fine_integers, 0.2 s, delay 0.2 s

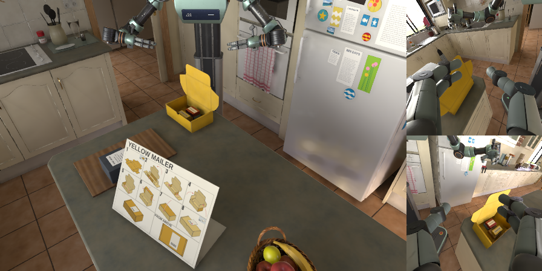R 431 -216 352, -13 96 -26, 93 21 31, 82, tips 0 -51 146, 12 49 147, -12 49 147. L 432 217 351, -13 -96 -25, -93 20 -31, 42, tips 0 30 145, 12 -29 147, -12 -29 146. Base. Camera 1900 334 942, -76 -16 -63, -16 99 -4
43144,-21614,35181,-10654,-17135,-11947,8213,0,-5050,14560,1152,4872,14687,-1151,4873,14689,43223,21740,35060,10629,-17122,12027,4208,0,3004,14549,1152,-2915,14692,-1151,-2913,14650,0,0,0

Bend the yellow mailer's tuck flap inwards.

43163,-21677,35163,-10642,-17132,-11944,8224,0,-5036,14561,1152,4895,14687,-1151,4898,14689,43238,21667,35061,10634,-17121,12025,4214,0,2988,14546,1152,-2926,14695,-1152,-2969,14649,4645,11725,-2219
